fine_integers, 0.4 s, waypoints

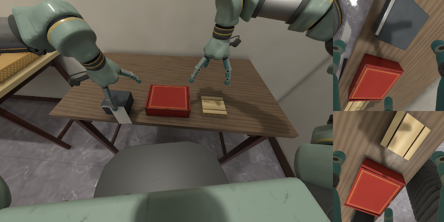R 507 -224 191, 0 0 -100, -98 18 0, 142, tips 0 -82 147, 71 41 146, -71 41 147. L 459 150 184, 34 -6 -94, 62 77 17, 142, tips 0 82 147, 71 -41 147, -71 -41 147. Base. Camera 100 -7 491, 60 -5 -80, -9 -100 0
50735,-22397,19057,20099,-24139,49,14210,0,-8241,14705,7106,4116,14623,-7094,4118,14651,45874,15009,18362,9653,26202,843,14210,0,8214,14697,7126,-4100,14673,-7086,-4093,14673,0,0,0

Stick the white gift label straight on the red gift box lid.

53986,-19331,17377,23055,-21246,-487,12211,0,-6927,14622,5906,3401,14658,-5912,3407,14685,47732,10992,23193,9210,25247,1346,14210,0,8205,14701,7121,-4083,14683,-7076,-4090,14681,-2,-1,4
